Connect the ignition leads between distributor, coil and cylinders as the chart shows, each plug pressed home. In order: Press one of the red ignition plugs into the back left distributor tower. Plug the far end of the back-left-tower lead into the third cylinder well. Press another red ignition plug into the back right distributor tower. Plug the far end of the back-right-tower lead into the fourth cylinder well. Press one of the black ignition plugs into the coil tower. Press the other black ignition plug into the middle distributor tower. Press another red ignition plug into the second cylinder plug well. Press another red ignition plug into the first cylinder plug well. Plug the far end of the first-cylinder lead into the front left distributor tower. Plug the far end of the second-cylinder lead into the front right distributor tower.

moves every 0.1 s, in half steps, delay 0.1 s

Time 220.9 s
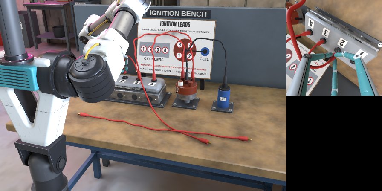C526 R467641612538588530412525539010t500487698i507502697m489509698e488543520

R499502498493492501500
hold
hold
hold
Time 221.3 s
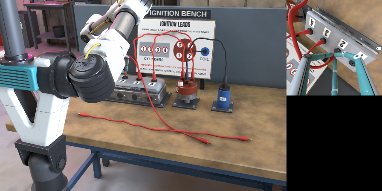C526 R468642612536589527410526534010t500487698i507502697m489509698e489544520

hold
hold
hold
hold
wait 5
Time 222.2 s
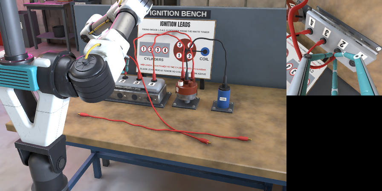C526 R468642612536589527410526534010t500487698i507502697m489509698e489544520

hold
hold
hold
hold
hold
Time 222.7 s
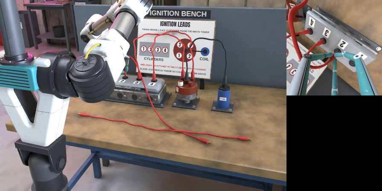C526 R468642612536589527410526534010t500487698i507502697m489509698e489544520

hold
hold
R497494497497496500500
R498494494496492498500
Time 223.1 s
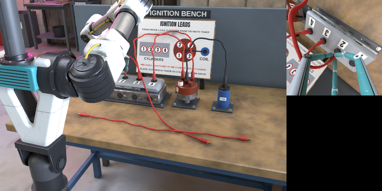C526 R468642612536589527410526534010t500487698i507502697m489509698e489544520

R498492494496492498500
R496496495497494500500
R497496497
hold
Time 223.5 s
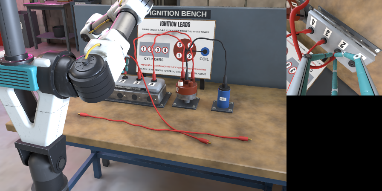C526 R468641612535590527408527529010t500487698i507502697m489509698e490544520

hold
hold
hold
hold
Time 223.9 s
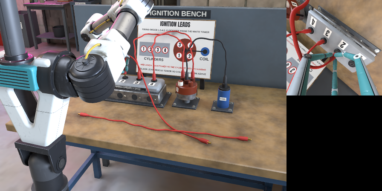C526 R468641612535590527408527529010t500487698i507502697m489509698e490544520

hold
hold
hold
hold
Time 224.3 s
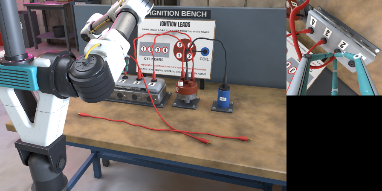C526 R468641612535590527408527529010t500487698i507502697m489509698e490544520

hold
hold
hold
hold
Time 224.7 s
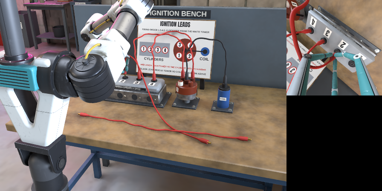C526 R468641612535590527408527529010t500487698i507502697m489509698e490544520

hold
hold
hold
hold
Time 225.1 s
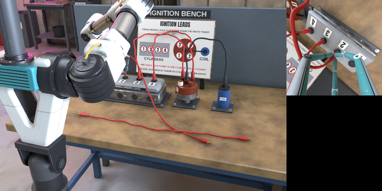C526 R468641612535590527408527529010t500487698i507502697m489509698e490544520

R497498500499498498500
hold
R496502498
R496504498499498498500t500509497i493498497
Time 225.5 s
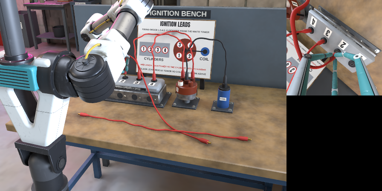C526 R468641612535590527408527528010t500487698i507502697m490509698e490544520

R496506498
R497508500
R497510500
R499510498
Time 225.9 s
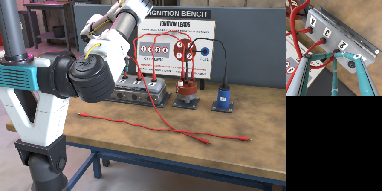C526 R468643612535590526408528528010t500487698i506502696m490509698e490544520

R497506497
R497504497
hold
Rt500511497i492497497m514489494
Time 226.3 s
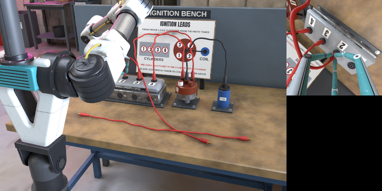C526 R468644612535590527408528528009t500487698i506502696m489509698e490545521

Rt500513496i490496496m516488493
Rt500514495i488494495m518487492
R497502500t500522492i479489490m527481487e494502502
R497508500t500524490i476488487m530479484e495506504
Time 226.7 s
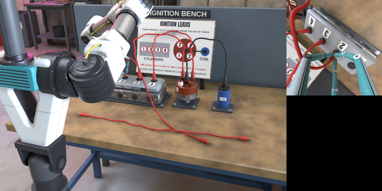C526 R468644612535590527408528528009t500488698i506502696m490509698e490545521

R497512500t500525490i475488487m530479484e494504502
R499518498i475487487e497510505
R500520500
R500520500
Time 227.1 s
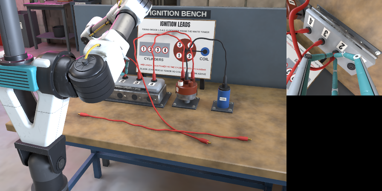C526 R467645612535590527408528528007t500489697i505501695m491510698e489545521

R500516503t500519492i482491491m520481488
R501514504t500514495i488495495m513485492
Rt500494503i511508506m491497504
R501506504t500497503m494496504
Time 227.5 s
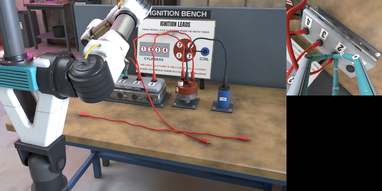C526 R467648611535590526408528528000t500492696i500499693m500508696e489546521

R501500504t500494502i510507506m495495503
R500490503m498495502
R501484502m499494501
R503478503t500501500i499501500m498495500
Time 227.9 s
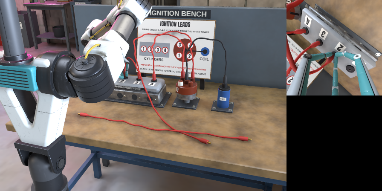C526 R467648611535590526408528527009t500485699i510504699m498507699e489547521

R501476502t500513496i485493494m510488494
Rt500523492i473485487m521480486
R500482500t500526488i469483483m528475481
Rt500522490i474490487m523478484
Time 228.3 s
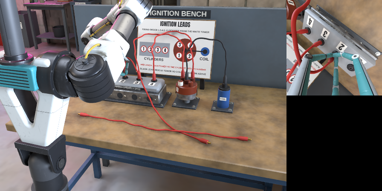C526 R468646611535590526408528527001t500491698i503496695m504506697e489546521

Rt500523490i473490487m524478484
Rt500494502i504508505m493496503
Ri505510505m495494503
Rt500499501i501507503m496494501
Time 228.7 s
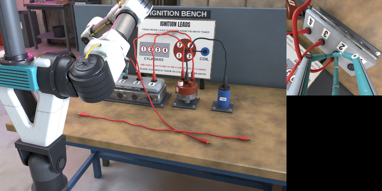C526 R468645611535590526408528528004t500488698i504496696m504506698e489545521

Rt500513496i487499496m510486493
Rt500501500i499506502m498493500
Rt500497501i502507503m494495501
Rt500508497i490500497m507487495
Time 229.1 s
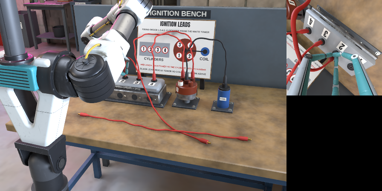C526 R468645611535590526408528527005t500487699i505496698m504506699e489545521

Rt500502501i505509502m488501501
Rt500496501i510512502m483504501
Rt500490501i514514502m479506501
Rt500490500m481504501
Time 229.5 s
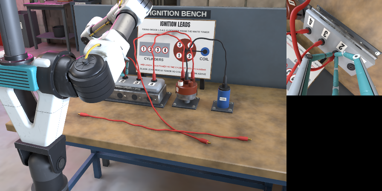C526 R467645611535590526408528527013t500485700i511505699m494510699e489545521

Rm488501500
Rt500499500m497499500
Rt500501500
R496494498
R496492498m501500500
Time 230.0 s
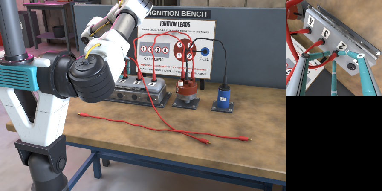C526 R468645612535590526408528528031t500478700i518511699m480511699e489545521

R493488495m501500500
R492484494
R492484494
R493486495
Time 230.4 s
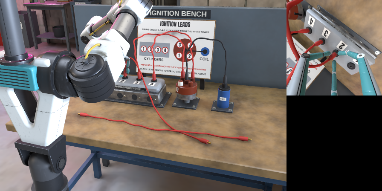C526 R467644611535590527408528527030t500478700i518511699m481511699e489545520

hold
hold
hold
hold
hold
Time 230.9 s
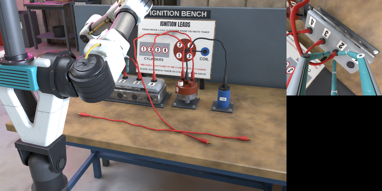C526 R467642611535590526408528528030t500478700i518511699m481511699e489544520

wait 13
R500496500495500507500
R501494502493500514500
R504494505490500519500
R505494506487500522500
R508494506487500522500
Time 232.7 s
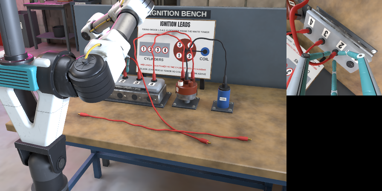C526 R467642611530592524407524527030t500478700i518511699m481511699e491545520

R508496509487500522500
R510500512487500522500
R510502512487500522500
R508502509490500516500
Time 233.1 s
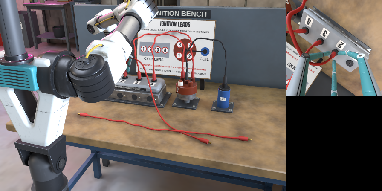C526 R468642612519597517404515525030t500478700i518511699m481511699e494549520

hold
hold
hold
hold
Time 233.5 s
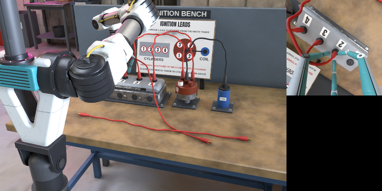C526 R468643613512598512404509525030t500478700i518511699m481511699e495552521

hold
hold
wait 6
Rt500501499
hold
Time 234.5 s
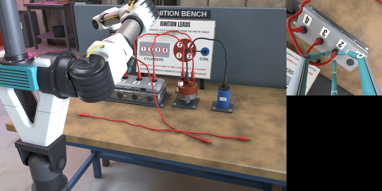C526 R468643613512598512404509525029t500479699i518511699m481511699e495552521

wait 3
Rt500499501
hold
R499496498t500500501i498499500m501499500
R502496499t500508498i490494497m510494497
R503496497t500503500i498499500m501499500
Rt500502499i499500500m501500500
Rt500509497i491495497m509495497
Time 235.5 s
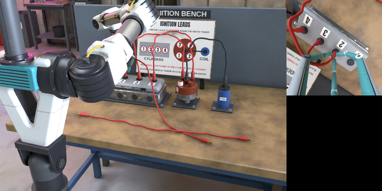C526 R469643613512598512404509525020t500483699i513508698m486508698e496552521

Rt500519493i477487490m523487490
Rt500497501i502501501m498501501
Rt500503499i496497499m504497499
Rt500510497i487492495m513492495
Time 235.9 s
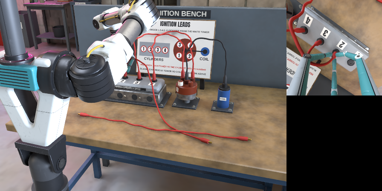C526 R469643613512598512404509525014t500485698i511506698m489507698e496552521

Rt500517494i479488491m520488491
Rt500522492i474485487m526485487
Rt500523491i472484486m527484486
R494498500m528484486e494502502
R491498502e488500505
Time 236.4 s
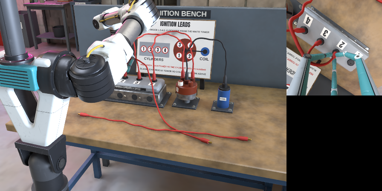C526 R469643613512598512404509525011t500487698i509505697m490506697e496552521

R490498503
R490498503
R491500502
R494506500
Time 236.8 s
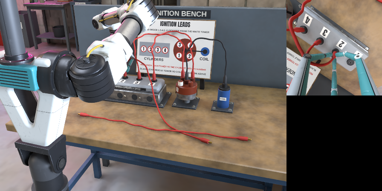C526 R468643614512599512404509525010t500487698i509505697m491506697e494551521

R494512500
R494518500
R496524498
R497530500
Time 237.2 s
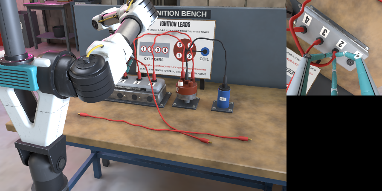C526 R468643614513598512404509525010t500487697i509505697m491506697e494552522

R497534500
R496532501
R496522501
R496510501
